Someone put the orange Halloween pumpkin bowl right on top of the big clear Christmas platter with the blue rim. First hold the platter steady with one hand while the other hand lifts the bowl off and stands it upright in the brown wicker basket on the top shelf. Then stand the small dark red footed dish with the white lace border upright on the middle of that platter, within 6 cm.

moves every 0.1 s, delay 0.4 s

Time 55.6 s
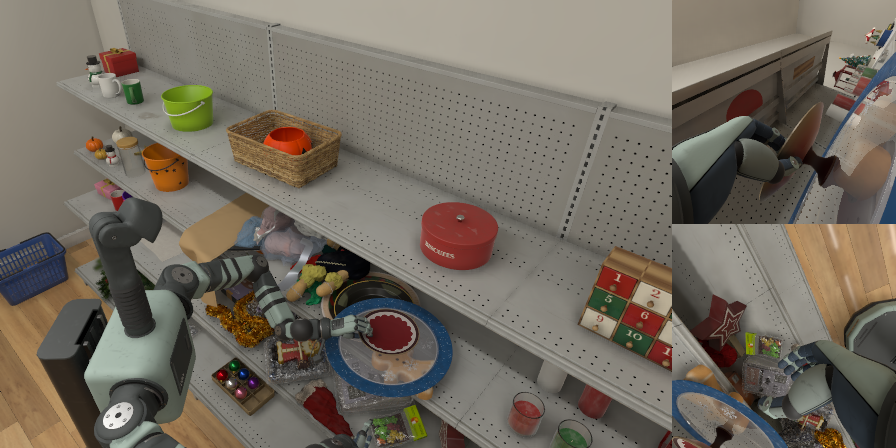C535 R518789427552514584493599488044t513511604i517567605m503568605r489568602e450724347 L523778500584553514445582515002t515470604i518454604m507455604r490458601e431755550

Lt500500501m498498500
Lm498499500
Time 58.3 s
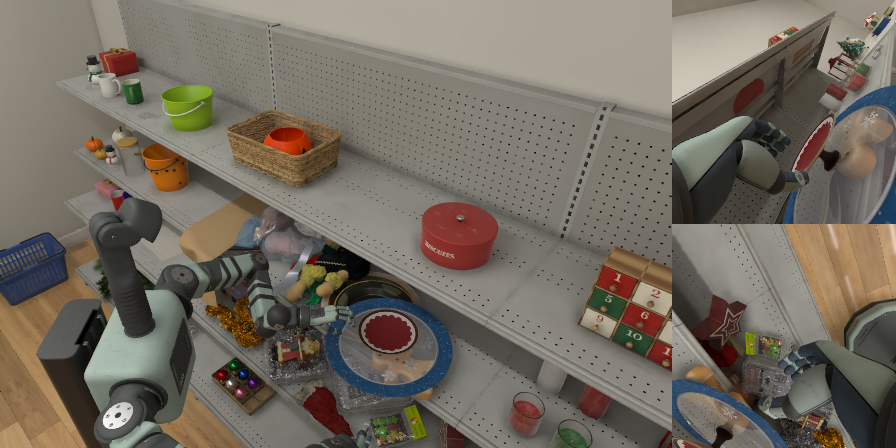C535 R518789427552514584493599488044t513511604i517567605m503568605r489568602e450724347 L504766496564576511423564496049t513492605i517430606m504430605r490429602e434751550

L494494501498497503500e502493499
L493497498498498504500e498507500
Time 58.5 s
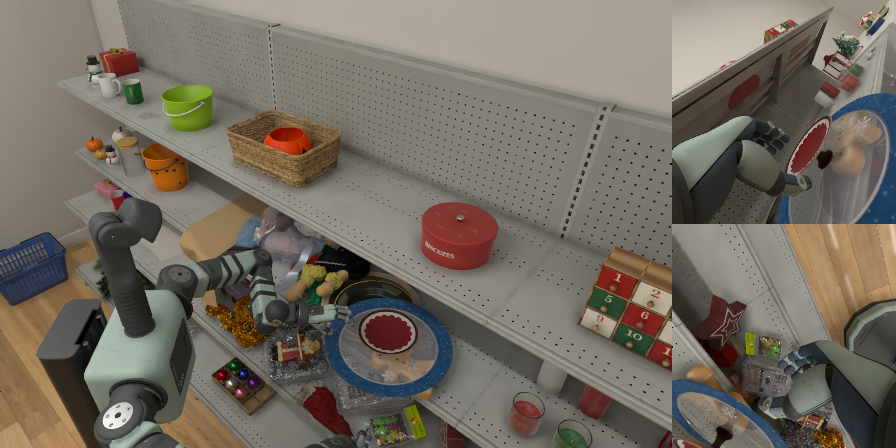C535 R518789427552514584493599489044t513511604i517567605m503568605r489568602e450724347 L503764494560579509421561494052t513493605i518428606m504428605r489428602e437742550

L494495498498498504500e498508500
L495495499498499504500e502507499
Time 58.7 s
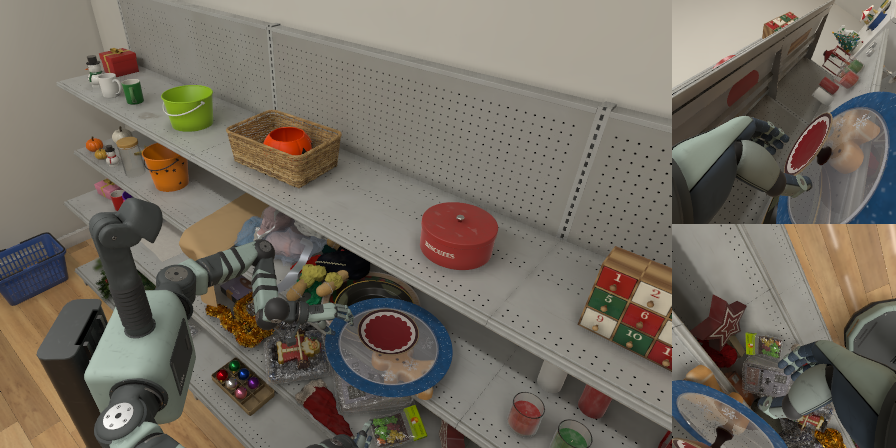C535 R518789427552514584493599489044t513511604i517567605m503568605r489568602e450723347 L502764496558581511420559490052t513493605i517428606m504428605r489428602e439733550

Le503505498
hold
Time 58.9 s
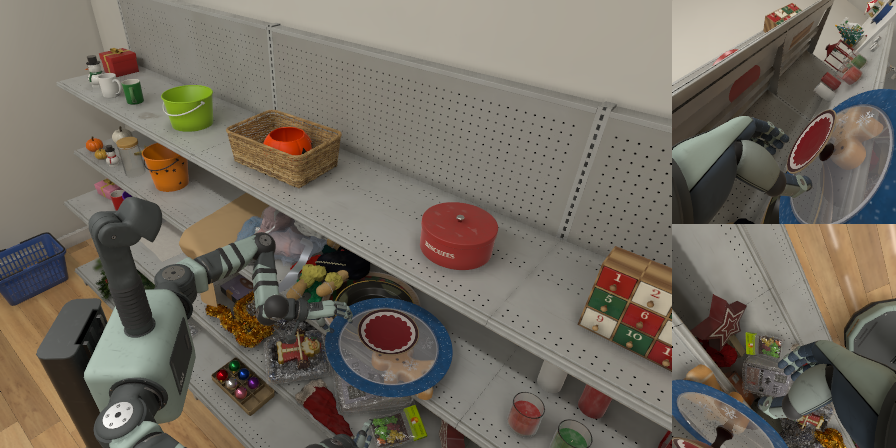C535 R518789427552514584493599488044t513511604i517567605m503568605r489568602e450724347 L501763496556582510419557488052t513493605i517428606m504428605r489428602e438734551

L498500499
hold
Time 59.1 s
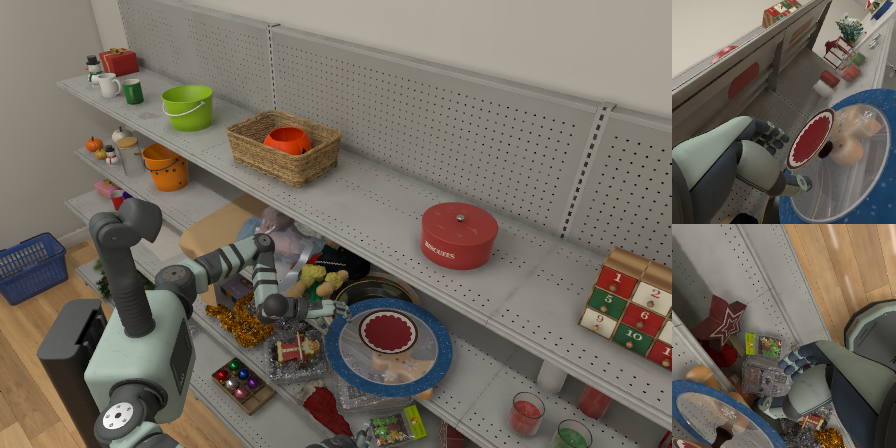C535 R518789427552514584493599489044t513511604i517567605m503568605r489568602e450723347 L500762496552585509416553486052t513493605i517428606m504428605r489428602e438735551

hold
hold
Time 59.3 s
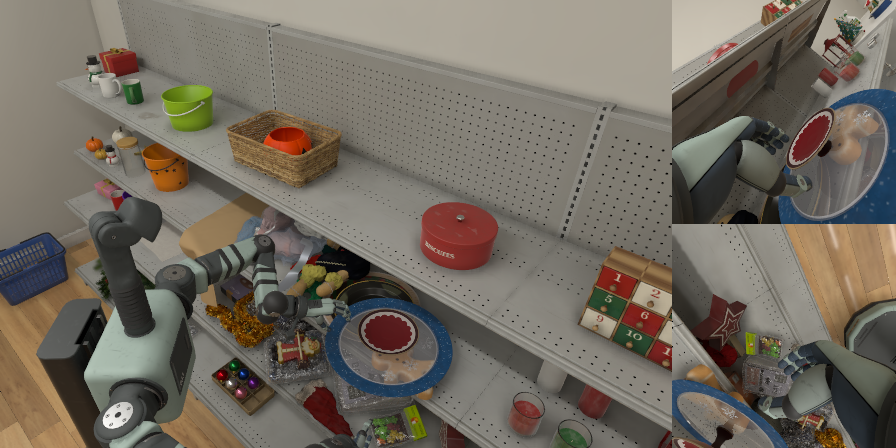C535 R518789427552514584493599489044t513511604i517567605m503568605r489568602e450723347 L500762496552585509416553486052t513493605i517428606m504428605r489428602e438735550

hold
hold
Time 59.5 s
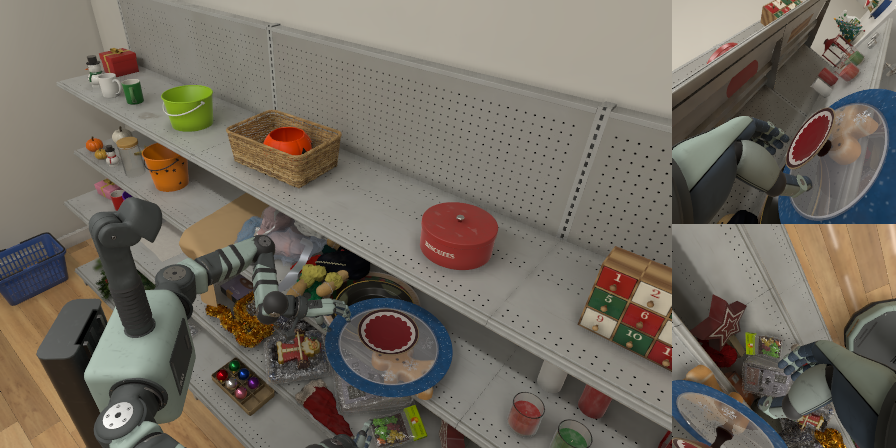C535 R518789427552514584493599488044t513511604i517567605m503568605r489568602e450723347 L500762496552585509416553486052t513493605i517428606m504428605r489428602e438735550

hold
hold
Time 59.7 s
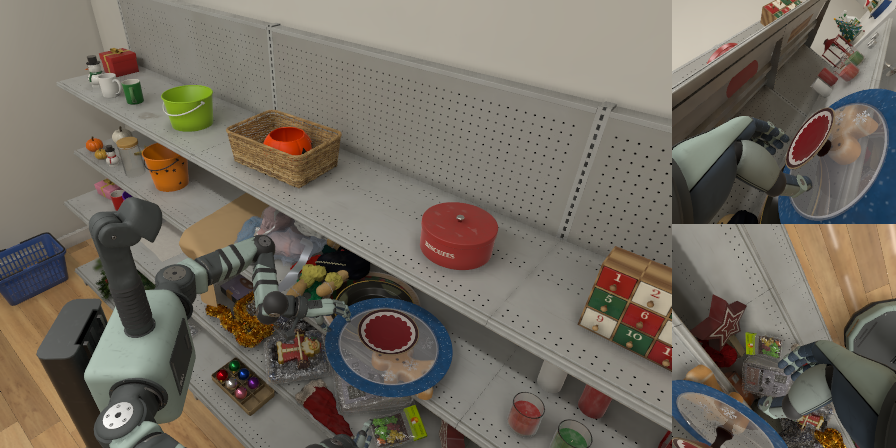C535 R518789427552514584493599488044t513511604i517567605m503568605r489568602e450723347 L500762496552585509416553486052t513493605i517428606m504428605r489428602e438735550

hold
hold
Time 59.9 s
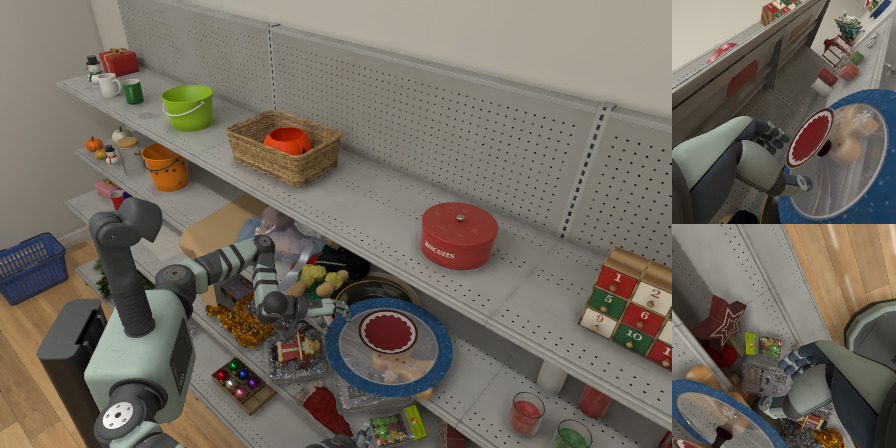C535 R518789427552514584493599488044t513511604i517567605m503568605r489568602e450723347 L500762496552585509416553486052t513493605i517428606m504428605r489428602e438735550

hold
hold
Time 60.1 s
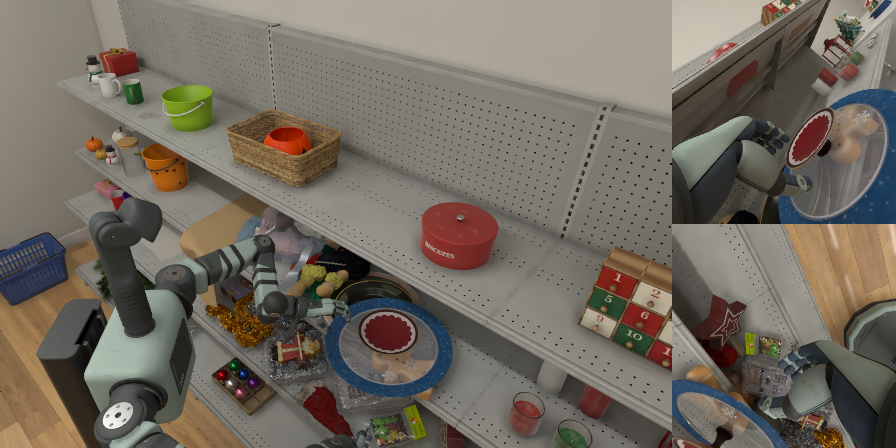C535 R518789427552514584493599488044t513511604i517567605m503568605r489568602e450723347 L500762496552585509416553486052t513493605i517428606m504428605r489428602e438735550

done
